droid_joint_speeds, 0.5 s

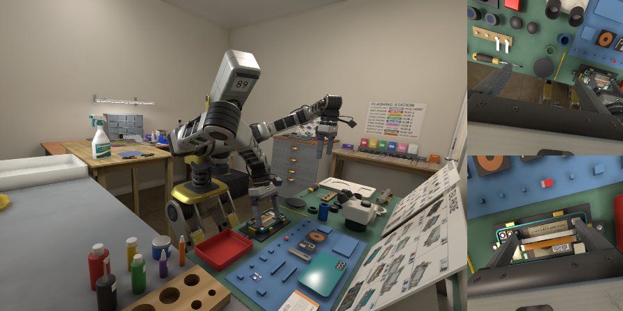R joints 113 18 -122 130 -108 65 -63, 347 -56 41, 34 -1 -94, -4 -100 0, 101. L joints 124 49 -100 99 -66 102 -129, 419 228 257, 0 0 -100, 0 -100 0, 110. Torso joints 336. Base. Camera 707 -707 430, -63 75 -22, 76 65 6

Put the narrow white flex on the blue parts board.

[0.03, 0.05, 0.01, 0.00, 0.04, -0.01, -0.07, 0.13, 0.00, 0.00, 0.00, 0.00, 0.00, 0.00, 0.00, 0.00, 0.000, 0.000, 0.000, 0.000]
